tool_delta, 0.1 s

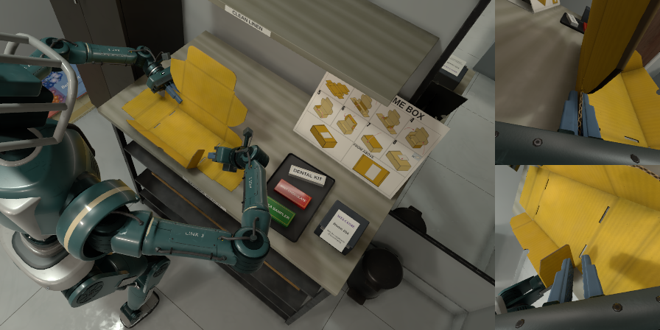R -13 1028 647, -57 69 44, 81 56 18, 14. L -148 1051 901, 70 32 -63, -60 -21 -77, 3. Base. Camera 1095, 8 85 51, 100 -9 0

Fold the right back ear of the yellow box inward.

R514549472499508469500 L497500501500500500497
